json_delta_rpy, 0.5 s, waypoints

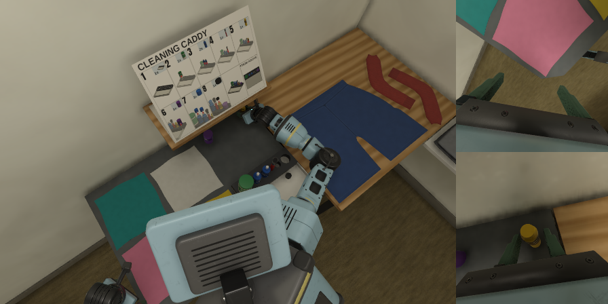R 497 -694 55, 67 -25 -70, -36 -93 -1, 47. L 435 201 184, 0 0 -100, -100 0 0, 110. Base. Camera 188 -29 1210, 21 -35 -92, -86 -52 0

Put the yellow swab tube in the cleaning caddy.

{"right": {"position": {"x": -0.2, "y": 0.1, "z": 0.1}, "rotation": {"roll": -0.6, "pitch": 0.0, "yaw": 0.3}, "grip": 0.40}, "left": {"position": {"x": 0.0, "y": -0.9, "z": -0.4}, "rotation": {"roll": 0.1, "pitch": 0.0, "yaw": 0.4}}}
